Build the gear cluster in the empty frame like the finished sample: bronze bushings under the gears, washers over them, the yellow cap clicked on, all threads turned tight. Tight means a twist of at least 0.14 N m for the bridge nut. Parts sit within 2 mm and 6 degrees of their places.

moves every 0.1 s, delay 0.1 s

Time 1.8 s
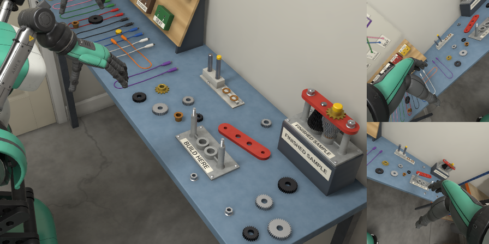C542 R449669475501600500595499531096t515488623i521606624m504606625r487607622l472604602e393668404 L426673570499600500405500470096t515512623i521394624m504394625r487393622l472396602e363679614

hold
Rm500498500
Ri498500500m500481499r500489501l500498501
Ri496500500m500456485r500458494l502476507
Ri495500500m502445462r502437467l506446496
Rm502460456r503450448l507439468
Ri498500500l505462455
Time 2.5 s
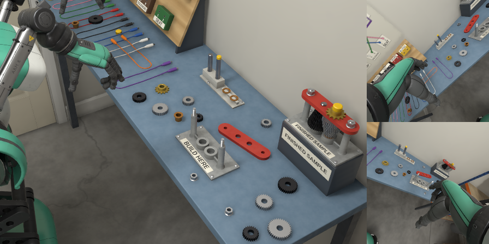C542 R449669475501600500595499531076t515488623i517605624m505552599r488550602l476562605e393668404 L426673570499600500405500470096t515512623i521394624m504394625r487393622l472396602e363679614

Rl501489465
Rm500499494l500500486
Rm500500495r500501495l501500495
Rl501501497 Lm500502500
Rl500501497 Li498500500m500519499r500511501l500502501
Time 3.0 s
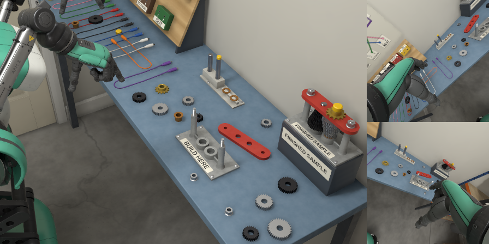C542 R449669475501600500595499531072t515488623i515605624m506544575r490540568l479538562e393668404 L426673570499600500405500470096t515512623i521394624m504394625r487393622l472396602e363679614

Rl500501499 Li496500500m500544485r500542494l502524507
Li495500500m501555462r502563467l506554496
Lm502540457r503550448l507561468
Li498500500m502517469l505538455
Lm501504488l501511465
